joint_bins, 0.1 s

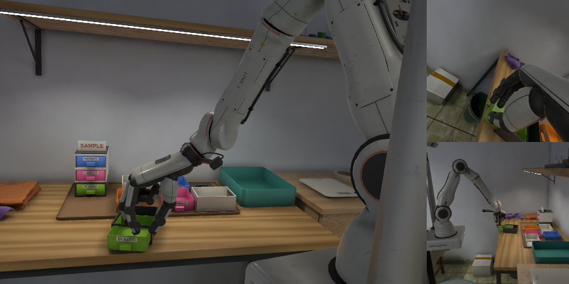R joints -16 20 126 71 43 -141, 489 283 76, 6 12 -99, 24 96 13, 18, tips 22 47 177, 34 86 178, 9 86 178, -14 57 94, -30 55 84. Torso joints 507. Base. Camera -259 461 421, 90 -41 -17, -41 -91 7

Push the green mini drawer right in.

125 132 127 127 132 122 33 128 128 128 128 128 128 128 128 128 128 128 128 128 128 128 128 128 128 128
